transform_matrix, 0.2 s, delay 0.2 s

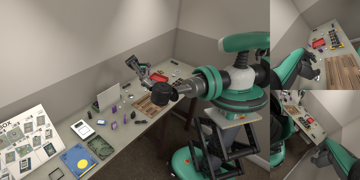R 211 -330 322, 1 0 -100, 71 71 0, 3, tips 15 34 124, 16 60 125, 6 43 74, -10 40 66, -22 39 60. L 370 469 210, -5 -10 -99, -79 62 -2, 14, tips 15 -27 125, 16 -67 126, 6 -43 74, -10 -40 66, -21 -39 59. Base. Camera -658 815 964, 76 -21 -62, -27 -96 0
right matrix: -0.707 0.707 0.007 0.211 0.707 0.707 -0.003 -0.330 -0.007 0.003 -1.000 0.322; gripper: 0.003; thumb: 0.015 0.034 0.124; index: 0.016 0.060 0.125; middle: 0.006 0.043 0.074; ring: -0.010 0.040 0.066; little: -0.022 0.039 0.060
left matrix: -0.615 -0.787 -0.048 0.370 -0.781 0.616 -0.096 0.469 0.106 -0.021 -0.994 0.210; gripper: 0.014; thumb: 0.015 -0.027 0.125; index: 0.016 -0.067 0.126; middle: 0.006 -0.043 0.074; ring: -0.010 -0.040 0.066; little: -0.021 -0.039 0.059
base: 0.000 0.000 0.000

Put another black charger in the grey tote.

right matrix: -0.707 0.707 0.006 0.211 0.707 0.707 -0.003 -0.331 -0.007 0.002 -1.000 0.322; thumb: 0.015 0.034 0.125; middle: 0.007 0.043 0.074; little: -0.021 0.039 0.060
left matrix: 0.002 -1.000 0.020 0.350 -0.989 -0.005 -0.151 0.587 0.151 -0.020 -0.988 0.209; index: 0.015 -0.067 0.126; middle: 0.007 -0.044 0.074
